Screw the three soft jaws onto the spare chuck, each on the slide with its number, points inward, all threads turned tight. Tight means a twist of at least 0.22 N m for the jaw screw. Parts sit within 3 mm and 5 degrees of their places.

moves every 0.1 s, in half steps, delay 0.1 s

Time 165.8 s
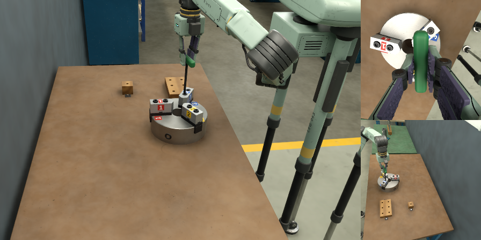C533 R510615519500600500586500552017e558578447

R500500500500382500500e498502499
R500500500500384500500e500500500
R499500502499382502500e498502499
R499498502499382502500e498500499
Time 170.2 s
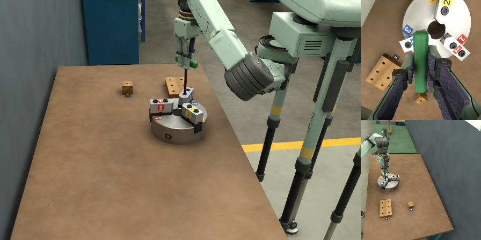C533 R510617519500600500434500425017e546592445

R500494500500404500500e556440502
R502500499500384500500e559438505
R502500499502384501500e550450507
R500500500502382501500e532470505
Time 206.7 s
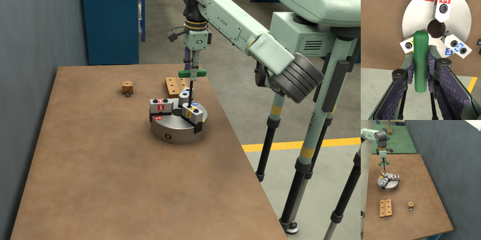C533 R514617498500600500485500599017e573588438

R499500498500622500500e502500501
R498500499500622500500e499504498
R498500499499624502500e500500500
R498500499499622502500e500500500
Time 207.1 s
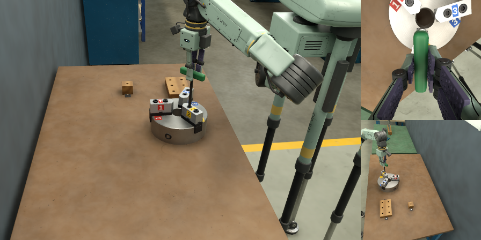C533 R514618497500600500568500573017e573589437

R498500499500624500500e504496501
R498500499500624500500e502498501
R498500499500624500500e499504498
R498500499499624502500e501502498
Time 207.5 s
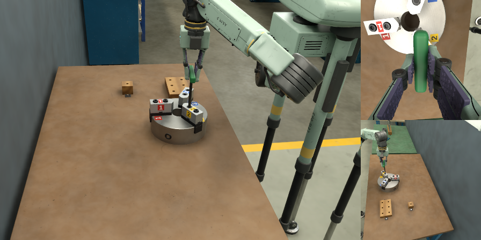C533 R514618497500600500600500494017e573589438

R498500499500618500500e502496501
R498500499500588500500e498502499
R500500500499558502500e500502500
R500500500499542502500e503494503
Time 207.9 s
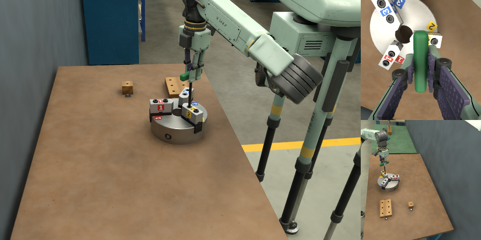C533 R513618497500600500566500425017e573589437

R499500502499536502500
R498500501498532499500e492506498
R498500499500530500500e498500501
R498500499500520500500
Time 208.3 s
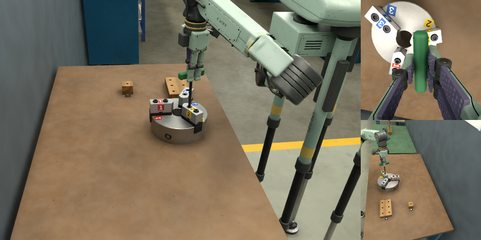C533 R513618497500600500544500410017e572589437

hold
hold
R498488499500494500500
R500478500500480500500
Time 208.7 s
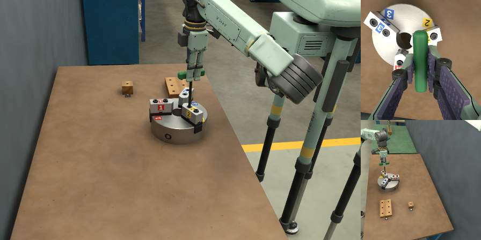C533 R513618497500600500537500407017e573589437

R500472500499440502500
R502474501499402502500e526458516
R502490499500380500500e515484506
R503498497502376501500e504502499
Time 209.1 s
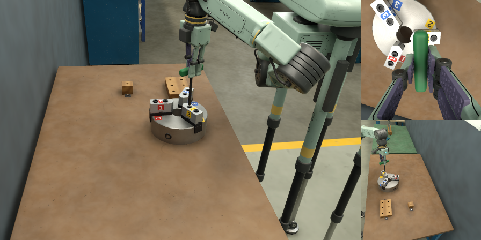C533 R513613497500600500569500428017e577582440

R504502493500376500500e506506495
R507500492500378500500e507506496
R509500490500376500500e513504498
R509500490500376500500e514506496
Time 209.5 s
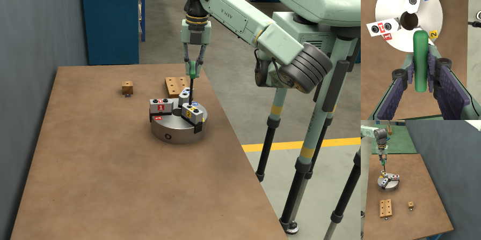C533 R514613496500600500600500508017e578583440

R509500490500376500500e513502498
R509500490500376500500e517500499
R509500490500374500500e513504498
R509498490500378500500e513504498
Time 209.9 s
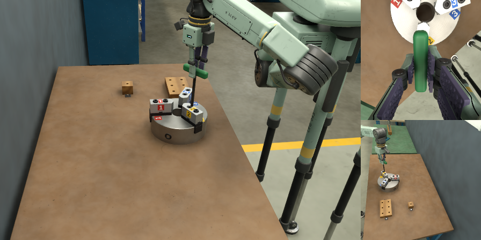C533 R516613494500600500556500583017e581583439

R509498490500376500500e511504497
R509500492500378500500e511502497
R508500494500376500500e509504498
R506500495500378500500e506502500
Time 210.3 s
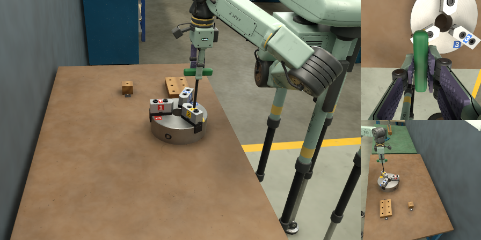C533 R518613492500600500471500596017e584584439

R503500497500376500500e504502499
R501500498500376500500e502498501
R500502500500378500500e500500500
R500504500500386500500e499504498
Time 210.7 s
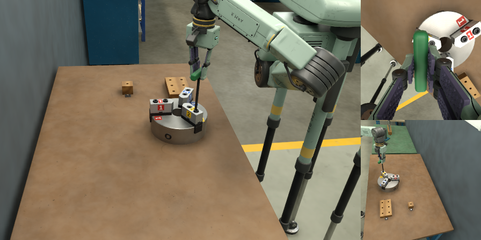C533 R519614491500600500408500539017e585584439

R500504500500428500500e497506497
R500502500500472500500
R500500500500494500500
hold
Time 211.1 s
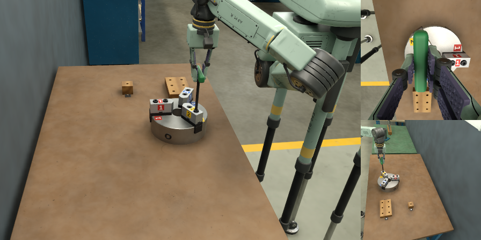C533 R519614491500600500401500485017e585585438

hold
R500508500
R500514500
hold
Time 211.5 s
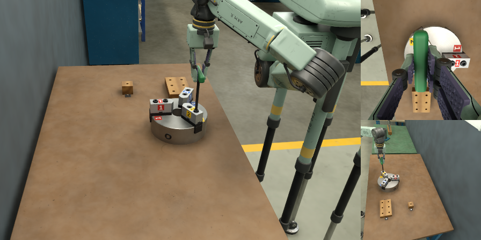C533 R519615491500600500401500485017e585585438

R500504500
hold
hold
R500502500500550500500e490514493
R500502500500600500500e486518492
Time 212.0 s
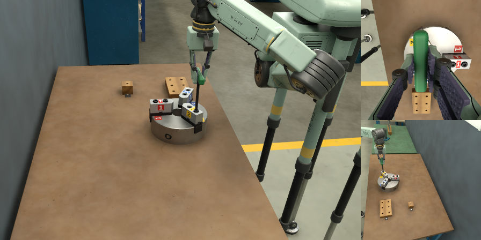C533 R519616491500600500401500485017e585586438

R500502500500622500500e495508496
R502502501500622500500e501506498
R502502499500624500500e504502499
R501502498500626500500e502504499
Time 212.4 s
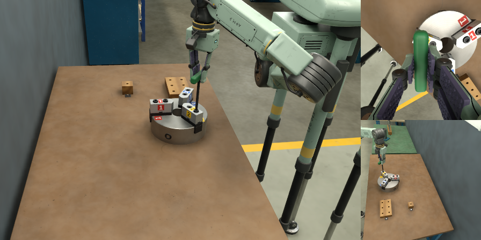C533 R519616492500600500419500558017e583588437

R501502498500626500500e504502499
R501502498500624500500e501504498
R501502498500622500500e502500499
R499502498500628500500e501504498
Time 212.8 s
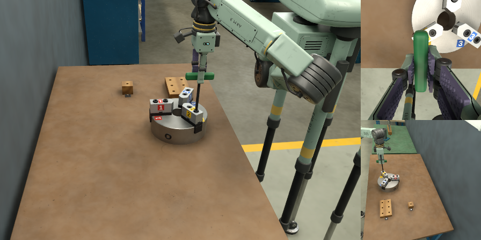C533 R519616491500600500494500600017e583588437

R499502498500626500500e502500501
R498502499500624500500e498502499
R498502499499624502500e502500501
R498502499499626502500e501504498
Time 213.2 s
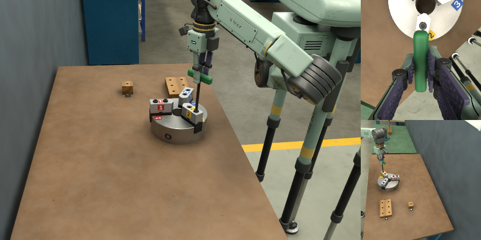C533 R519616491500600500574500567017e583588437

R498502499500624500500e500500500
R496502499500626500500e504496501
R498502501500626500500e502498501
R498502501500622500500e502498501
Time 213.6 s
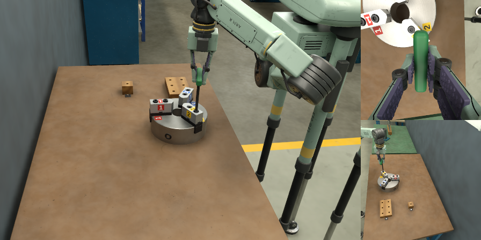C533 R519616491500600500598500483017e583588437

R498502501500624500500e500500500
R498502501500626500500e502500499
R499502502500626500500e499502498
R499502502500624500500e497506497
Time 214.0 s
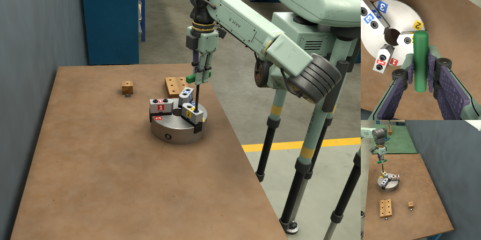C533 R519616491500600500549500413017e583588437

R499502502500626500500e482524490
R499500502500614500500e461546484
R498494499500566500500
R498488499502508501500
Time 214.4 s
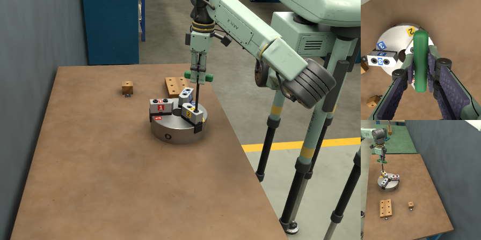C533 R519616491500600499465499406017e579592435

R500486500502446501500e531460514
R500492500499404502500e556436523
R501498498500386500500e542454519
R501500498502384501500e519484508
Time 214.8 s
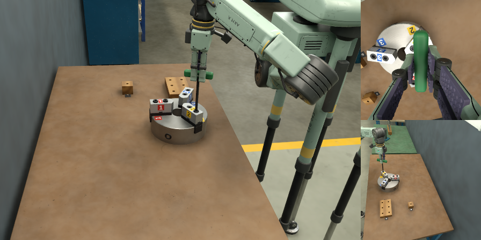C533 R519615491500600500491500400017e583587438

R501500498502382501500e506498502
R501500498500382500500e502500501
R502500499500382500500e500502500
R502500499500384500500e500500500
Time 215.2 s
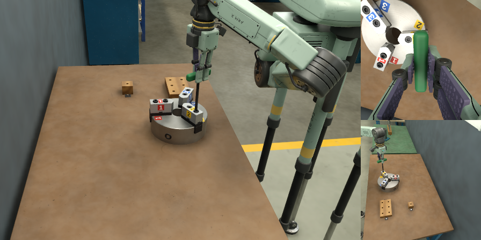C533 R519615491500600500568500427017e586584439

R502500499500384500500e498502499
R500500500500384500500e498502499
R500500500500382500500e502500501
R502498501500382500500e500500500
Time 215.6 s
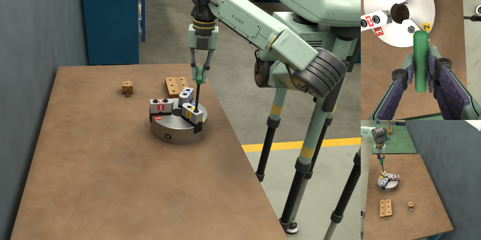C533 R519615491500600500600500502017e586585438

R502498501500384500500e500500500
R501500502500382500500e502498501
R499500502500382500500e498500499
R501500502500384500500e500500500
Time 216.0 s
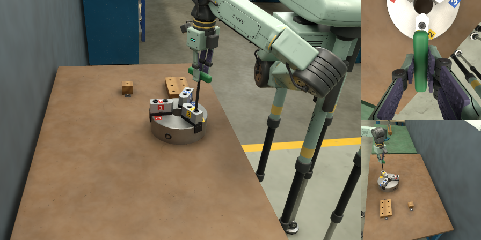C533 R519615491500600500565500576017e586584439

R499500502500382500500e498502499
R500500500500384500500e498502499
R500498500500382500500e500498500
R499498502500382500500e498500499
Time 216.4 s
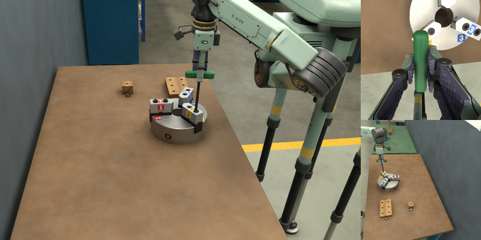C533 R519615491500600500486500599017e586585439

R499500502500380500500e498500499
R498500501500384500500e496502499
R498500499500384500500e498500499
R500500500500386500500e499498502
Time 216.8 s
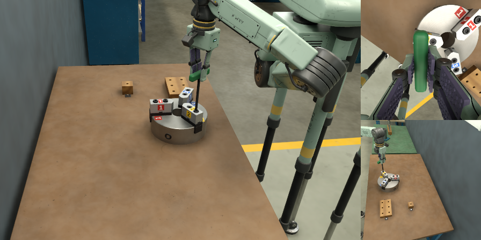C533 R519615491500600500417500556017e586584439

R500500500500412500500e502498501
R499500502500444500500e496504499
R500506500500472500500
R500512500500490500500e497510495
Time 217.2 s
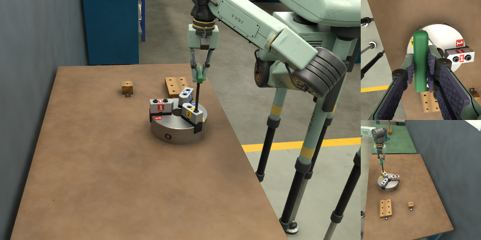C533 R519615492500600500400500495017e585585439

R500510500
hold
hold
R500502500500550500500e486518492
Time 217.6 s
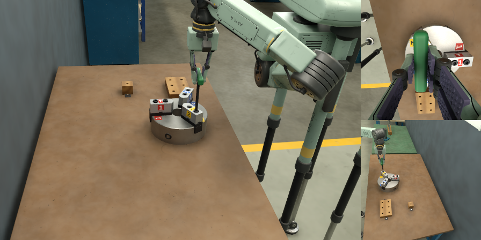C533 R519616491500600500400500491017e585586438

R500502500500598500500e490516493
R500502500500622500500e493512496
R502502501500624500500e504502499
R502502499500626500500e501504498
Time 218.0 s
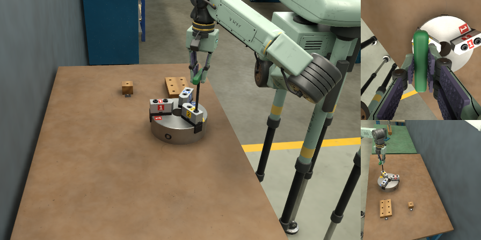C533 R519616492500600500410500543017e583588437

R501502498500626500500e506498500
R501502498500624500500e501504498
R501502498500622500500e504500499
R499502498500624500500e508494502
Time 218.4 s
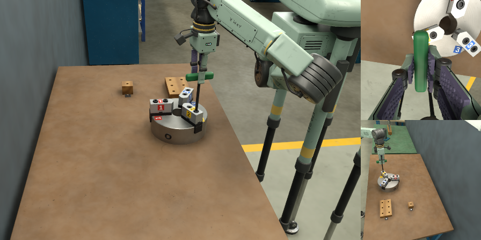C533 R519616491500600500478500597017e583588437

R499502498500622500500e506496502
R499502498499620502500e504502499
R499502498499622502500e502504499
R498502499500624500500e497506497
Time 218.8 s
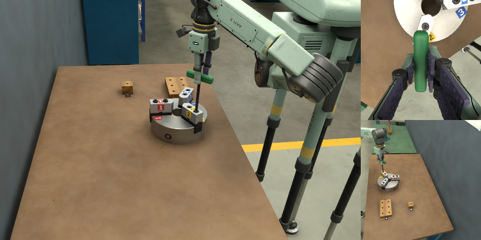C533 R519617491500600500561500579017e584588437

R498502499500626500500e498502499
R498502499500626500500e498502499
R498502499502624501500e504498501
R498502499500622500500e500500500
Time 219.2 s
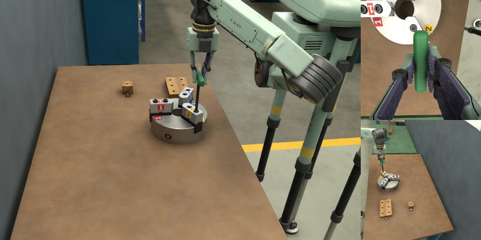C533 R519617491500600500600500502017e584588437

R498502501500624500500e502498501
R498502501500622500500e498502499
R498502501500622500500e495506496
R498502501500624500500e499502498
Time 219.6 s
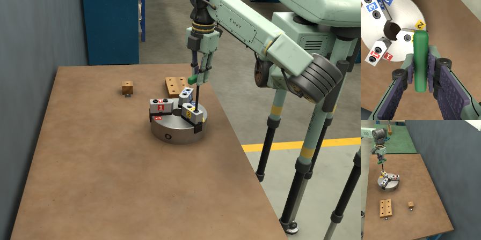C533 R519617491500600500566500425017e583588437

R499502502500622500500e493510496
R499502502502622501500e489516495
R499500502502612501500e476530489
R499494502500568500500
